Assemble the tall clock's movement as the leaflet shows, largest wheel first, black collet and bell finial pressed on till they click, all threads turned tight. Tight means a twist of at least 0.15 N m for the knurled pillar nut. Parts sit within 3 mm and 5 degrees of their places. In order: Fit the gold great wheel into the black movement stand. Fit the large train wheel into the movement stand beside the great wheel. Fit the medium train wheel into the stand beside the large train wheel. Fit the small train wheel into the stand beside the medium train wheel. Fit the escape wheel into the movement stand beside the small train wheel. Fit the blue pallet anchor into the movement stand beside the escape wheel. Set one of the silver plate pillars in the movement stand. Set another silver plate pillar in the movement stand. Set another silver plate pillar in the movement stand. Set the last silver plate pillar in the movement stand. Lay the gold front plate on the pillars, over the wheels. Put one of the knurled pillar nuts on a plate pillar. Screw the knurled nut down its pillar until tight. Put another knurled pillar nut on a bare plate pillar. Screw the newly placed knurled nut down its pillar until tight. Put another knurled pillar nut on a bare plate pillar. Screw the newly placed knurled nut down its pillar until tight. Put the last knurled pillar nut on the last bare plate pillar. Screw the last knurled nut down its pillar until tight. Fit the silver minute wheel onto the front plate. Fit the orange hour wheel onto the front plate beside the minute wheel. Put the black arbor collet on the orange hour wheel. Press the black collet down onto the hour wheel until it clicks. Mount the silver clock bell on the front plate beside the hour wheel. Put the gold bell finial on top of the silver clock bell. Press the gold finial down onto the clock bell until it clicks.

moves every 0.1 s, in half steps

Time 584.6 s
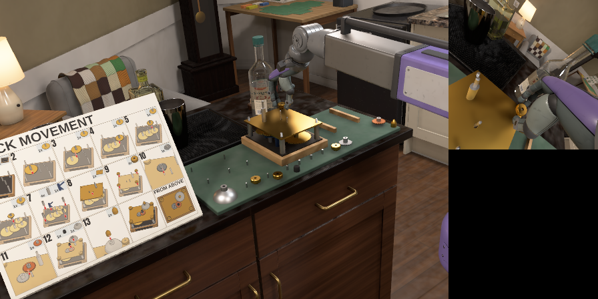C527 R527626562501600500434501576029t515526621i524570623m506570623r491531578l482532570e558577519

R504496501499380504500t500504500i500497500m501496500
R502496500499380504500i500497500m500496500
R502496500499380504500t500503500i500497500m500496500
R502496500499404504500t500503500i500497500m500496500
R502496498498448502500t499498500i500496500
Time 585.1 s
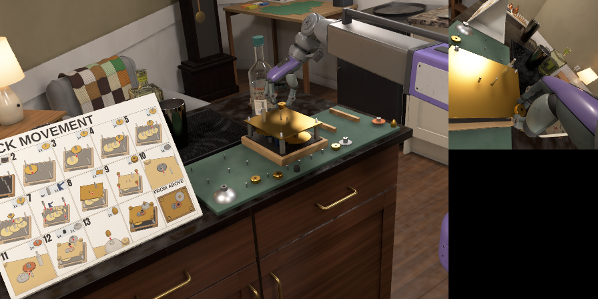C527 R527626562500600501400500493021t516529622i524565623m507564623r491532579l482533571e565577543

R503498496498508502500t500506498i499499500m500498499r500500498l501500499
R503498496498566500500t501513496i499496499m499495498r500499496l501499497
R503498496498604500500t501515495r500499496l502499496
R502496498500620500500t502515495i499495498m500493497r500499496l502499496
R500496498502620500500t502515495i499493498m500492496r500499496l502499496
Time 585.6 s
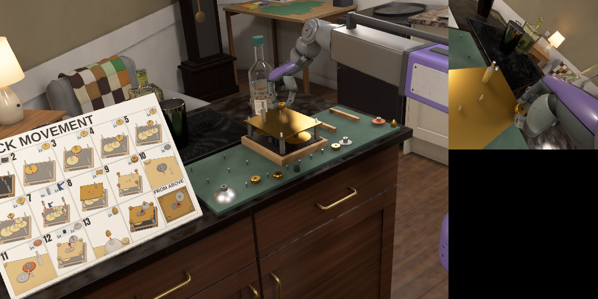C527 R527626562500600499419501558018t515531621i523564622m506564623r492531574l483531566e564577529

R500496498502620500500t503516495m500491496r500499496l501499496
R501496496502620500500i499492498m499490496r500499496l501499496
R500496498502620500500t502516494r500499496l501499496
R500496498502620498500r500499496
R502496498502622498500r500499496l500500498
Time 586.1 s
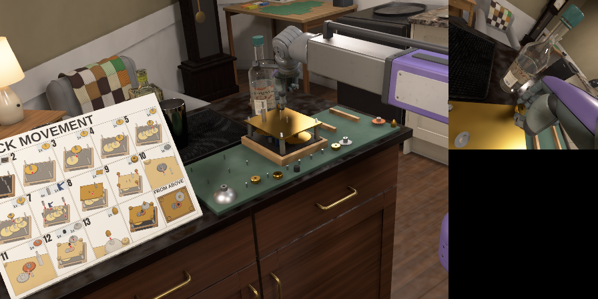C527 R527626562499600499508501600017t516532621i524564622m505564622r492529569l484530559e547577514

R502496498502622498500i499491498r500499496
R502496498500622498500
R502496498501620496500r500500496l500501499
R502496498499620496500
R502496498498596498500
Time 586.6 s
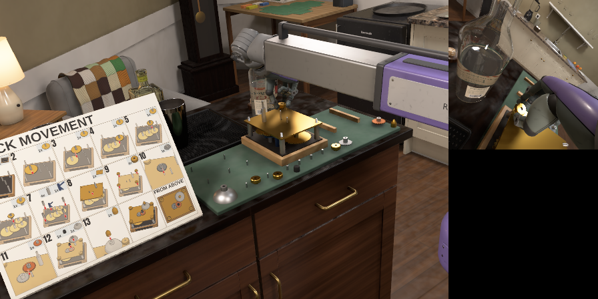C527 R527626562499600500590501544017t516532621i524563623m505563622r492528565l483531557e522577524

R502496498498554498500
Rt500508498i499496499m500496499r500500499
R503496496500500500500t500501500i500501500m500501500r500500501
R502496498500496500500t500499500
R502496498i500501500
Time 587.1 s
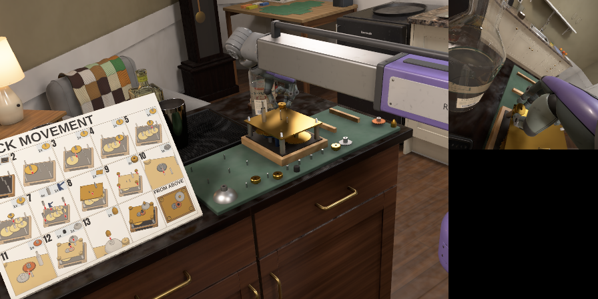C527 R527626562500600500594500533020t517530622i524565623m505564622r492528566l483531557e519577529

Rt500499500m500501500
Ri500501500r500500499
Rt500497500i500503500m500503500
hold
R502498498500492500500m500503500r500500503l500500502
R502498498500454500500t499498500l500500508
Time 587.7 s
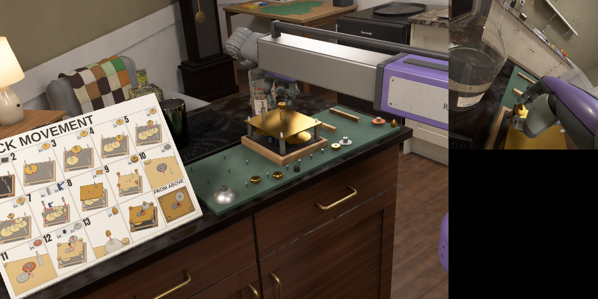C527 R527626562500600500593500538027t516527622i524568623m505568622r492528567l483531558e519577529

R502498498500412500500i500501500m501502500r499502506l500500505
R505496497500388500500r499502506l499501508
R505496497502380502500r499502506
R503496496502380502500r500501503l500501506
R503496496502380502500r500501503
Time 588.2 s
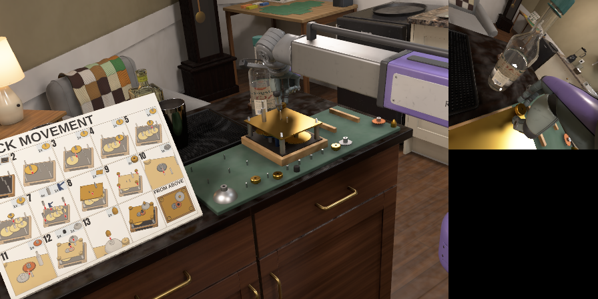C527 R527626562501600499521501598029t516525622i524569623m506570622r491531576l482532568e537577515

R504496499502380502500i499501500
R504498499502380502500l500501502
R504496499501380504500
R502496498501382504500t499501500
R502496500501382504500t499504500i500497500m500496500
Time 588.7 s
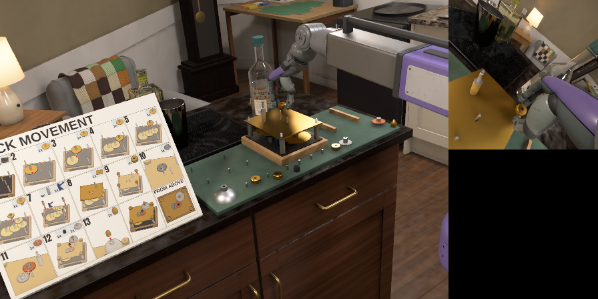C527 R527626561501600500427501569029t515526622i523570623m506570622r491531578l482532570e560577521

R502496500499380504500
R504496501499380504500t500504500i500497500m500496500
R502496500499388504500t500504500i500497500m500496500
R502496500498426502500t500499500i500497500
R502496498498476502500i500496500m500501500
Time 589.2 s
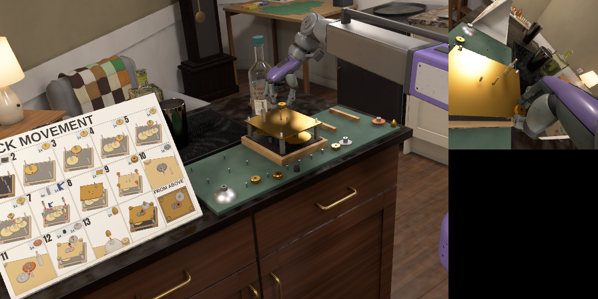C527 R527626562500600501400500492022t516528622i523565623m506564623r491531578l482532570e565577544

R502498498498538502500t500505499i500499500m500499500
R502498498498588500500t501513496i500497499m500495498r500499496l501500498
R503498496500614500500t502520494i499494498m499491497l502499496
R501498496502620500500t503519493i499492498m499491496r500499496
R501496496502620500500m499490496r500499496l502499496
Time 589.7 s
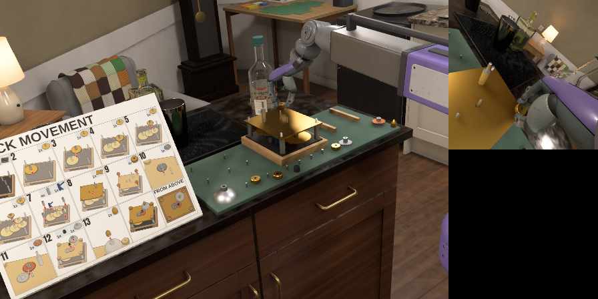C527 R527626562500600499425501566017t515532621i524564622m506564622r492530575l483531566e564577527

R500496498502622500500t503517494i499491498r500499496l501499496
R500496498502620500500r500499496l501499496
R500496498502622500500r500499496l501499496
R500496498502622498500r500499496l501500497
R500496498502622498500r500499496l501500497
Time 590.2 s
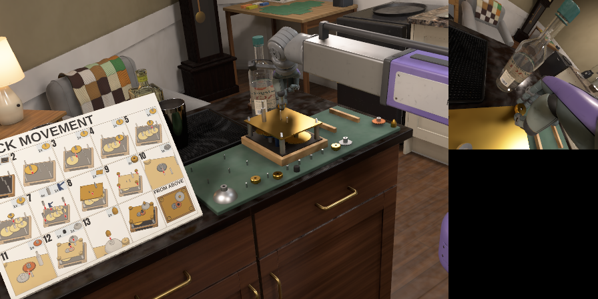C527 R527626562499600499519501598017t515532621i524564623m506564622r492529569l484530560e544577514

R500496498500620498500r500499496
R502496498500620498500
R502496498499622496500r500500496l500501499
R502496498499616496500
R502496498498576498500
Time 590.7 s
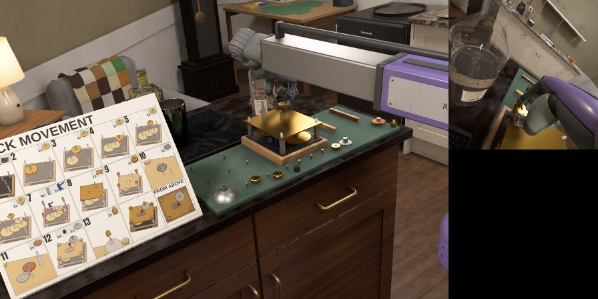C527 R527626562499600500593501537016t516532621i524564623m506563622r492528565l483531557e521577527

Rt501513495i498493498m500493497
Rt500504499i499498500m500498500r499500500
R502496498500498498500t500499500i500501500m500501500r500500501
hold
R502496498500498500500i500501500m500501500
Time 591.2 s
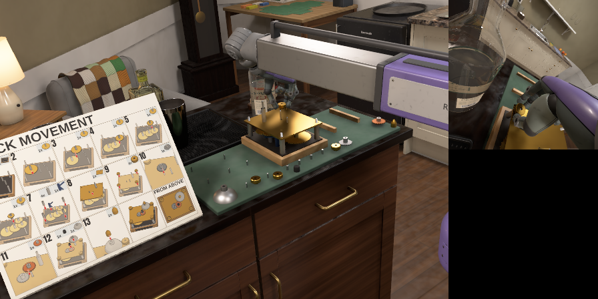C527 R527626562500600500595500532020t516530622i524566623m506564622r492528566l483531557e518577529

Rt500500499i500501500m500501500
Rt500497500i500503500m500503500
R502498498t500496500i500503500m500504500
Rm500503500
R502498498500474500500m500502500r499501505l500500506
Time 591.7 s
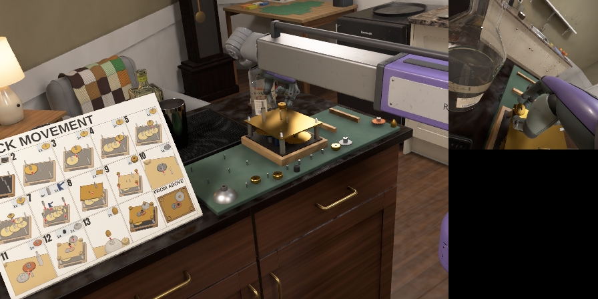C527 R527626562500600500594500534028t516526622i524569623m506569623r492528566l483531557e518577530

R502498498500430500500t499499500r499501506l499500505
R503498496500396500500i500501500r500500505l499501509
R505496497502382500500m501501500r500500504l500501505
R504496499502380502500r500501503
R502496498502382502500r500501502l500501502
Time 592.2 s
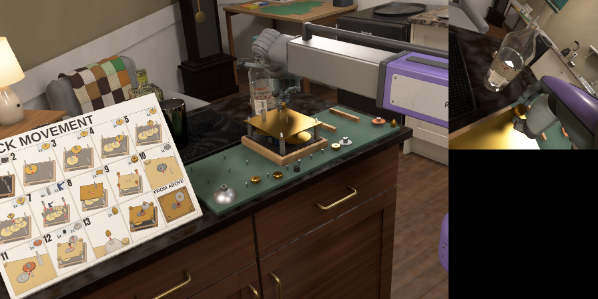C527 R527626562500600499531501595029t515526622i524570623m506570623r492530575l482532566e535577516

R503496496502380502500r500501502l500501502
R505496497502380502500r500501502l500501502
R504496499502380502500l500501502
R504498501502380502500r500501501l500500502
R504498501501380504500t500503500i500497500m500497500l500500503
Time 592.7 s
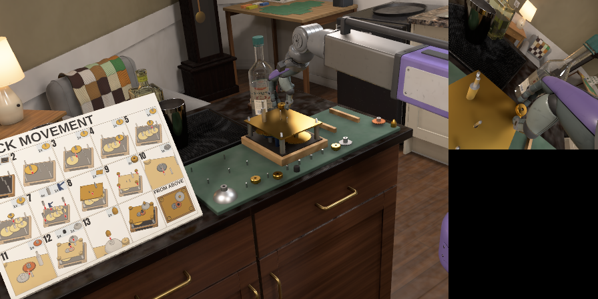C527 R527626562502600500434501575029t515526622i524570623m507570623r492531578l482532569e558577519

R504496501499382504500t500504500i500495500m500496500
R502496500499380504500t500504500i500495500m500496500
R502496500497378504500t500504500i500495500m500496500
R502496500497404504500t500500499i499499500m499500500
R502496500498448502500t500506498i499498499m500498499r500500499l500500499
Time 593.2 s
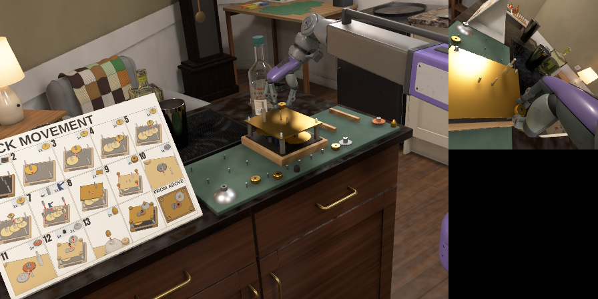C527 R527626562500600501400500493022t516528622i524564623m506565623r492531578l482532570e565577543

R502498498498508502500t501513496i499494499m500495498r500499496l501499497
R503498496500568500500t501519494i499491498m500492497l502499496
R503496496500606500500r500499496l502499496
R503496496500618500500t502518494i498490498m499491497r500499496l502499496
R502498498502620500500t504518494r500499496l501499496
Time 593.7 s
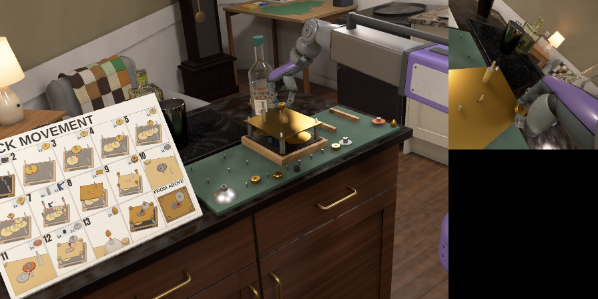C527 R527626562500600499418501558017t514532621i524563623m506564622r492530573l484531564e564577529

R502498498502620500500r500499496l501499496
R502496498502620500500r500499496l501500497
R502496498502620500500r500499496l500500497
R502498498502622498500t504517494r500499496
R502498498502620498500t504516494r500499496l500500498
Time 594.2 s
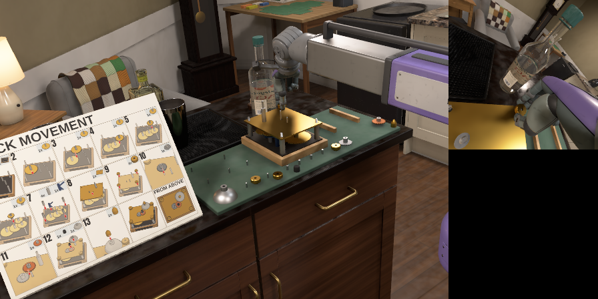C527 R527626562499600499508501600017t515531622i523563623m506563622r492528568l483530559e547577514

R502496498501620496500
R503496496500622498500m500493497r500500497l500501499
R503498496498622498500t503516494i499491497
R503498496498620498500r499501498
R500496498499596496500r499501498
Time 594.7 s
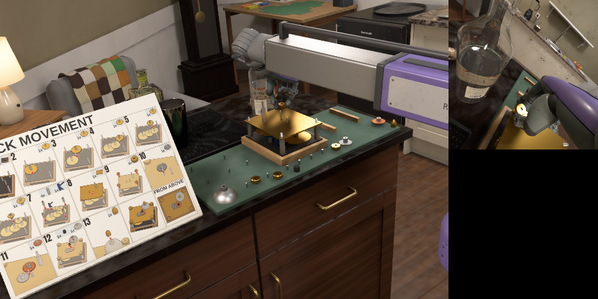C527 R527626562499600501590501544017t516531622i524562623m506563622r492529565l483531557e523577524

R500496498499552496500
R503496496t501508498i499496499m500497499r500500499
R503496496498500500500t501500500i499500500m500499500r500499500
Rt501499500i500501500m500501500
R502498498500496500500
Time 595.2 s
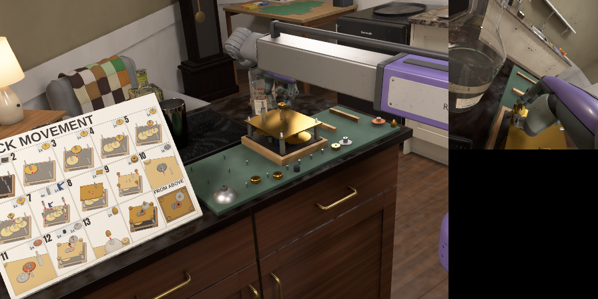C527 R527626562500600500595500532020t516529622i525565623m506564622r492528565l483531557e518577530

R502498498t500499500i500501500
Rt500499500m500501500
Rt500495500i500505500m500505500r500501501l500500501
Ri499507499m500505500r500500503l500500502
Rt500497500i499505499r500502506l500500508
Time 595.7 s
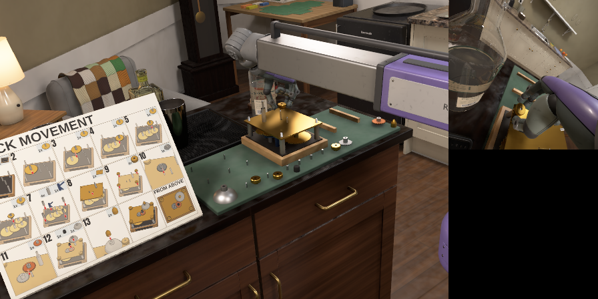C527 R527626562500600500594500533030t516525622i524570623m506569622r492528567l483531558e518577529

R502496498500496502500i499501500m500501501r500501506l500500506
R502496498500462502500l500501508
R504498499500420500500i500499500r499501503l500501506
R505498497500392500500r499501503l500501506
R505496497502386500500m500501500r500501503
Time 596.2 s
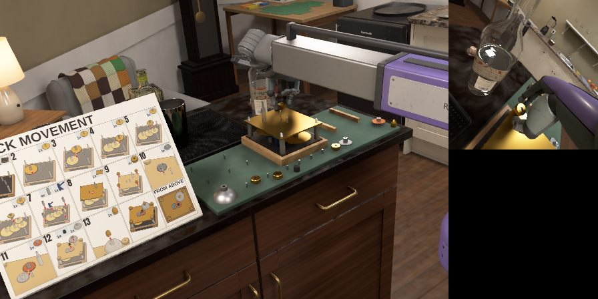C527 R527626562500600499563501578030t515525622i523570623m506570623r491530576l482531569e527577520

R502496498502384502500r500501503
R502498498502384502500l500501502
R502498498502384502500
R503496496504386503500t500501500m500498500
R504496499502386502500t499505500i500497500m500495500
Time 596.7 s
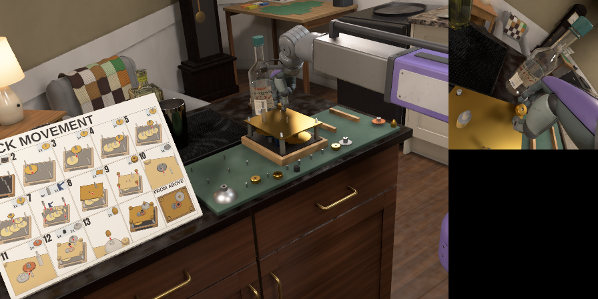C527 R527626561501600499469501595030t516525622i524570623m506569623r491531578l482532571e550577515

R504496499502390502500i500494500m500495500
R504496501501424504500t500504500i500493500m500494500
Rt500504500i500496500m500495500
Rt500504500i500497500m500499500
R502498498500504502500t501509497i499497499m500495497r500499498l501500499
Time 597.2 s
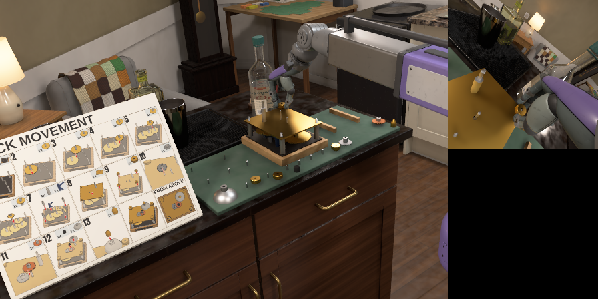C527 R527626562500600500432500573019t515530622i524564623m506565624r491531578l482532571e561577522

R502498498500540500500t502520492i499491498m500489495r500499496l501499497
R502498498500584500500t503524490i498488497m500486494l502499496
R502496498500610500500t503524489i498488496r500499496l502499496
R502496498500618500500t504527488i498486496m499484493r500499496l502500496
R502496498500618498500t505529486i498485495m499482492r500499496l501499496
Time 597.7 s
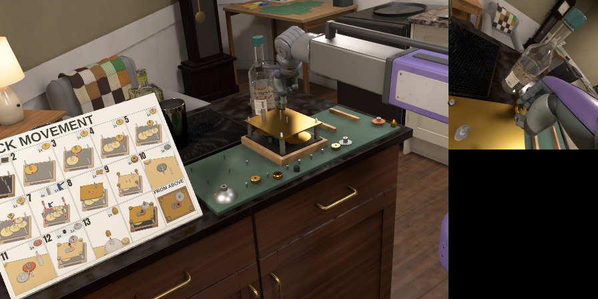C527 R527626562499600499502501600016t514532621i524562623m506564623r492530573l483531564e548577514

R502496498502616498500t506530485i497484495m499481491r500499496l501499496
R502496498502598498500t506529485i497485495m499482491r500499496l501499496
R505496497500576498500t507527487i497487496m498483492r500499496
R505496497498562498500t508525489i497489497m498483493r500499496l500500498
R505496497498558498500t509523490i497490497m498484493r500499496
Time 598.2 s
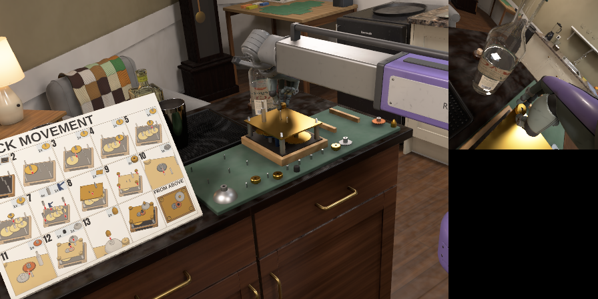C527 R527626562499600500568500574016t512532621i524562623m507565623r492528568l483530559e529577518

R505496497500558498500t509521491i497490497m499485494r500500496l500501499
R505496497500558500500t509519492i498491497m499486494l500501499
R505496497498556500500t506518493r500500497
R502496498498554500500m499488495r500500497
R502496498498536500500t506522490i497488496m499487494l501500500
